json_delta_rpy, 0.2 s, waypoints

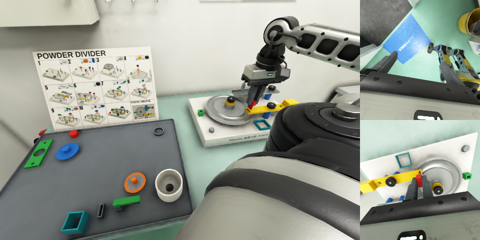R 192 -540 141, 0 0 -100, 60 80 0, 13. L 215 440 197, 0 0 -100, 0 -100 0, 110. Base. Head -47 42. Camera 97 -61 422, 51 -55 -67, -73 -68 0

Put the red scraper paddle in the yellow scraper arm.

{"right": {"position": {"x": 1.5, "y": 0.1, "z": -10.6}, "rotation": {"roll": 0.0, "pitch": -0.2, "yaw": 0.1}, "grip": 0.00}, "left": {"position": {"x": -0.3, "y": -0.1, "z": 0.1}}}
